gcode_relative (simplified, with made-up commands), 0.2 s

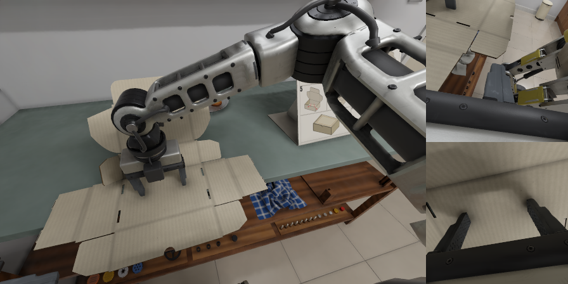R 373 48 15, 1 0 -100, 6 -100 0, 90. L 231 240 4, 11 -92 -38, -99 -12 0, 0. Base. Camera 120 -20 364, 73 -17 -67, -23 -97 0

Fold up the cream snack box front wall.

T1 G91 G1 X0.0 Y0.0 Z0.0 A0.0 B0.0 C0.0 S90.1
T2 G91 G1 X-1.6 Y-25.1 Z-15.8 A-8.4 B-1.1 C0.2 S0.0
